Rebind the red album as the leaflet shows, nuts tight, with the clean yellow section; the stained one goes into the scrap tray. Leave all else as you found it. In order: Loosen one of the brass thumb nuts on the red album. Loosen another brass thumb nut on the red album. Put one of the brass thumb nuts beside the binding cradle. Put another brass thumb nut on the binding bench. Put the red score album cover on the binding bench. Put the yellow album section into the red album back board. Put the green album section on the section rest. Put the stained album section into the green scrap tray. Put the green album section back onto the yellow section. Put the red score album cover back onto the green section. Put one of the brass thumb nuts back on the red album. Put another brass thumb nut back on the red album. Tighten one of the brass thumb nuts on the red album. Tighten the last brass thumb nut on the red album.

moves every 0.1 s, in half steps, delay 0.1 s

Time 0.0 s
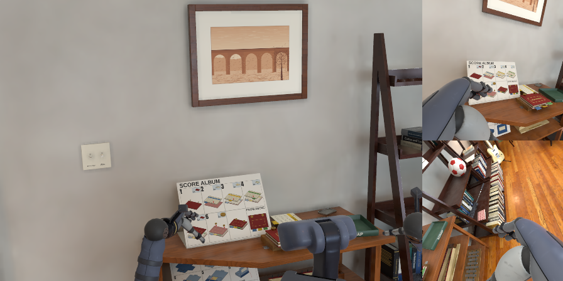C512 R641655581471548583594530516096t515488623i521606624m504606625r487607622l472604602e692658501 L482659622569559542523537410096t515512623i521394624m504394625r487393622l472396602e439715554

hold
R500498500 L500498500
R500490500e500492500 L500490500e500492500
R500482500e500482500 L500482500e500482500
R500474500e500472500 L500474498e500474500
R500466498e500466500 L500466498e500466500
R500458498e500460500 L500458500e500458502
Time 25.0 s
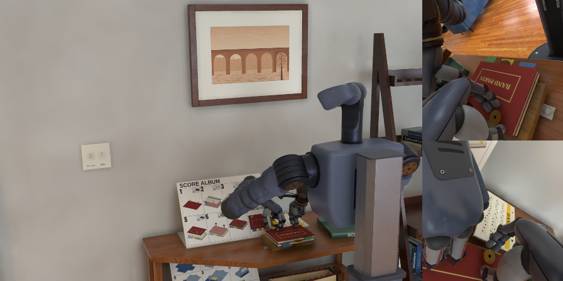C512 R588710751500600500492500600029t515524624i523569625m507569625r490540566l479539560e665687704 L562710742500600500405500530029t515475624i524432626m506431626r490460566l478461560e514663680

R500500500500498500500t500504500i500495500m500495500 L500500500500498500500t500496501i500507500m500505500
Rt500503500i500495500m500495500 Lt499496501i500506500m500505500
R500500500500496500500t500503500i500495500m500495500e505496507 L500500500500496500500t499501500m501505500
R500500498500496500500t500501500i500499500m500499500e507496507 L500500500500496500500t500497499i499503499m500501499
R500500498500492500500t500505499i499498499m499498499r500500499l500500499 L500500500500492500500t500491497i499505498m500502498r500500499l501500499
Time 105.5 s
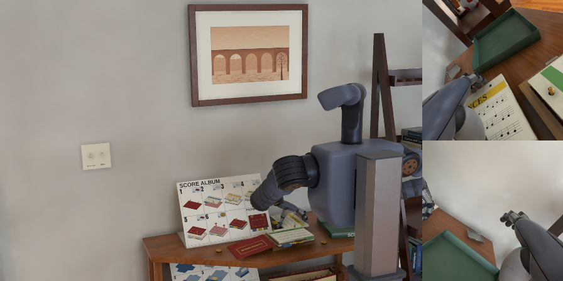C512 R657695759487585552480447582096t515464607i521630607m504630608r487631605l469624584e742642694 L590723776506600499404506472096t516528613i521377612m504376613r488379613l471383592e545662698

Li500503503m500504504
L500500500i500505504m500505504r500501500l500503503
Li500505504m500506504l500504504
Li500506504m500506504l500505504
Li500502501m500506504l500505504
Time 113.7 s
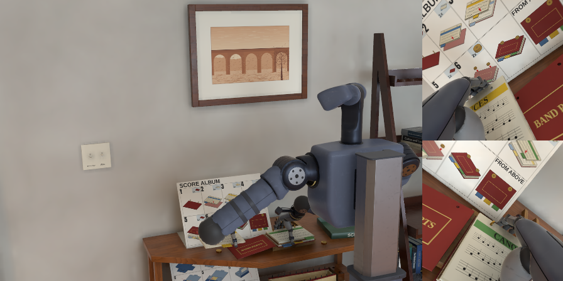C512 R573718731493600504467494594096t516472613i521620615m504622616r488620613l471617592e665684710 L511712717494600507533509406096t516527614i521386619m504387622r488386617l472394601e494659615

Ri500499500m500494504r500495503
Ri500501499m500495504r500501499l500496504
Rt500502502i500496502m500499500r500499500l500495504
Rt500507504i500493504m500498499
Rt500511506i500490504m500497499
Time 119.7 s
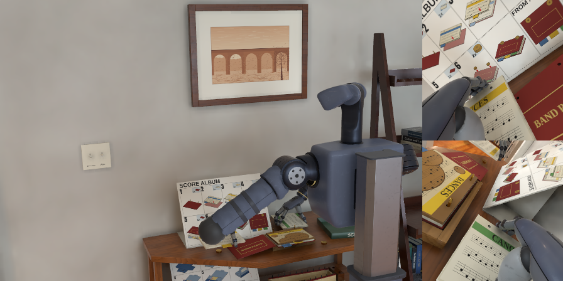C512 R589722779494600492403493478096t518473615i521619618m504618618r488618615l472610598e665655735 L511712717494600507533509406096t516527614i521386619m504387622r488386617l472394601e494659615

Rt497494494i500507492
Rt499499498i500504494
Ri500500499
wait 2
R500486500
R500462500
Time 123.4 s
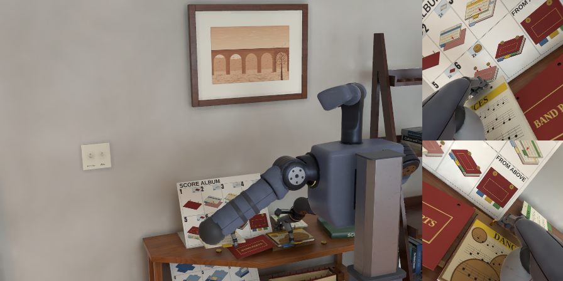C512 R573720731494600504468494595096t514470612i521623613m504626612r488626609l471621588e665680714 L511712717494600507533509406096t517525615i521385619m504387622r488386617l472394601e494659615

Rt501501501i500497503m500496503r500495504l501496504 Lt496499500
Rt501504503m500495504r500494504l501495505
Ri500495504m500495504r500494504
Rt501504502i500494504m500495504r500494504l500496504
Ri500494504m500495504l500496504
Rt500497498i500499500m500495504r500495503l500496504
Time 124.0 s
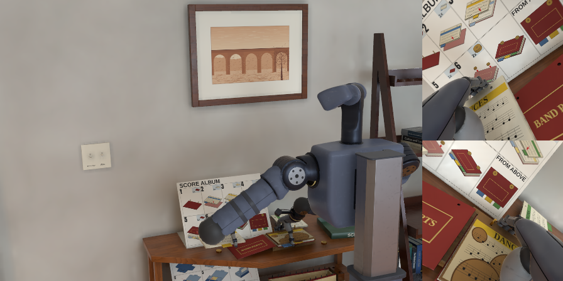C512 R573720731494600504468494595096t515473614i521619617m504619618r488618615l471615594e665680714 L511712717494600507533509406096t516525615i521385619m504387622r488385617l472394601e494659615

Rm500494503r500501499l501495504
Rt501501500i500497501m500499500r499500500l500495504
Rt501508504i500495503m500498500r500499500
Rt501512506i500492504m500496500l500498501
Rt501512506i500491504m500495501r500498501
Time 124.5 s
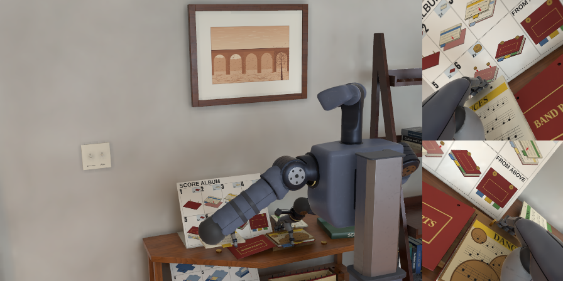C512 R573720731494600504468494595096t515474614i521617617m504617619r488617615l472609599e665680714 L511712717494600507533509406096t516525615i521385619m504387622r488385617l472394601e494659615

Rt501509504i500491504m500495501
Rt500509503i500490504m500494502r500498501l500501499
Rt500508503m500493502r500497501
Ri500489504
R500500502
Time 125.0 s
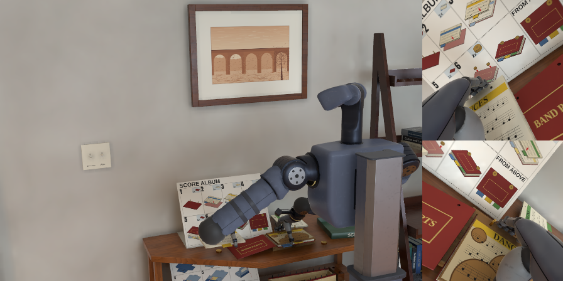C512 R573720731493600504468494595096t515478617i521616618m504616620r488616616l473604602e665680714 L511712717494600507533509406096t516525615i521385619m504387622r488385617l472394601e494659615

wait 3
Rt500506502
hold
R498496500
R500490500
R500480500
R500470500
R500466500t498505502i499490505m500494502
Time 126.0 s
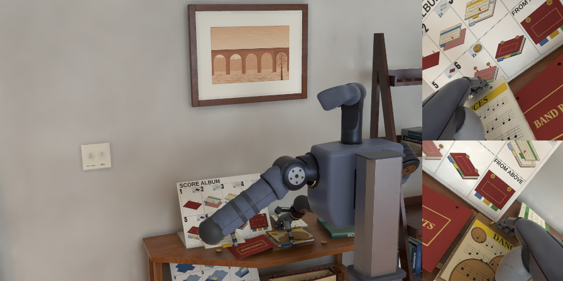C512 R573717732493600504468494595096t516478617i521616618m504615620r488616616l473604602e665680715 L511712717494600507533508406096t516525615i521385619m504387622r488385617l472394601e494659615

R500466500e492490512
R500468500e492488512
R500472500e494490509
R500482500
hold
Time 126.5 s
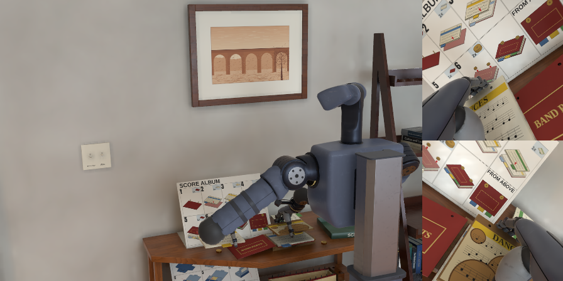C512 R573709732494600504468494595096t515477617i521616619m504615621r488616616l473604602e663678717 L511712717494600507533509406096t516525615i521385619m504387622r488385617l472394601e494659615

Lt498500500i499511504r501503501
hold
R504500499
R523500506i500490503m501494501r500497501
R548498516502500500500 L504498499
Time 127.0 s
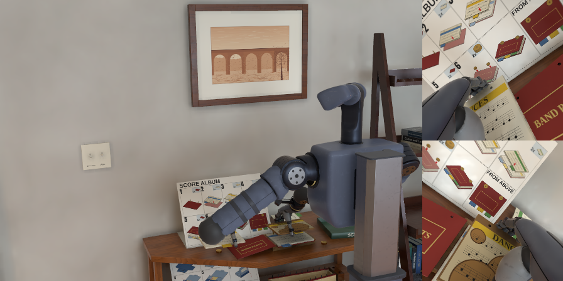C512 R575709732494600504468494595096t515477617i521616619m504615621r488615616l473604602e665678718 L511712717495600507533509406096t516527614i521386619m504387622r488386617l472394601e494659615

R576498527502500502500 L521496502
R596500533502498502500e603486509 L544492506
R603500538502498502500e613476507 L569488510
R601500540e610470500 L586484513500500498500
R598502545500504500500e601468494 L594486515
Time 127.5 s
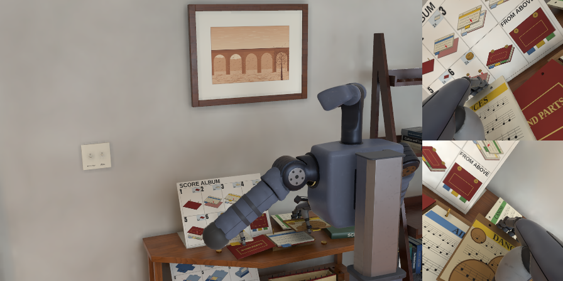C512 R596708740492599506467492594096t515477617i521615618m504615621r488615616l473604602e686675719 L522710719495600507533508406096t516527614i521386619m504387622r488386617l472394601e497665617

R595502552498510500500e590466491 L597488517
R592504556498514498500e579464489 L596492523
R591506560498514498500e573460488 L597494527
R591506560498514498500e568460485 L595498529
R591504560498514498500e562460484 L593500530
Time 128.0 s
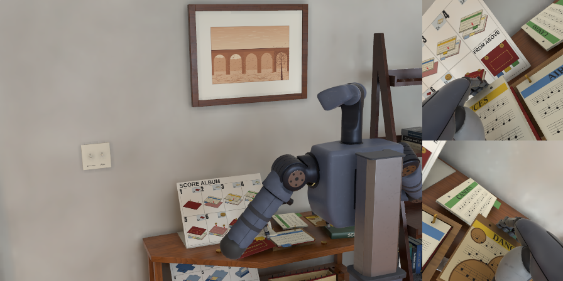C512 R625710756493600505478494597096t515477617i521615618m504615621r488615616l473605602e714663715 L551708725495600507533508406096t516527614i521386619m504387622r488386617l472394601e516684635

R588504559498514500500e556460485 L593500530
R586506557498512500500e550462485 L587502529
R570504546498510500500t497506502r501497502e536470487 L569500522
R549502532500508498500e523478492 L548500516
R525500516 L524500508500502498500
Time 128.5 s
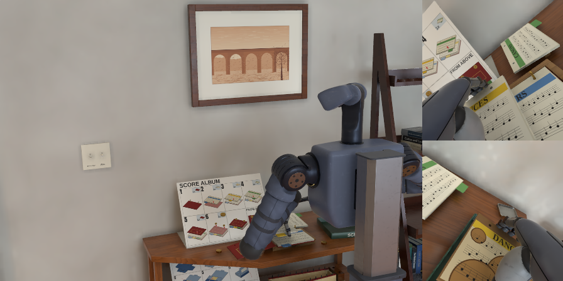C512 R644711769493600503488496599096t515477617i521615618m504615621r488615617l473605602e724655712 L571708732495600507533508406096t516527614i521386619m504387622r488386617l472394601e530690647

Ri500490504r500494502
hold
hold
hold
hold
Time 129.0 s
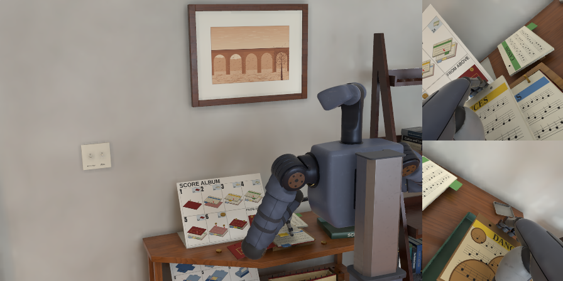C512 R646711770494600504489495599096t515477617i521615618m505615621r488615617l473605602e725653712 L573708732496600507533508406096t516527614i521386619m504387622r488386617l472394601e532691649

R498520500499500494500 L519502505i501510504r499503501
R498540500500500490500 L541504511
R500552500501500492500 L561508519500500502500
R502554500 L571510523e554506539
R500540498 L558514516e540504529
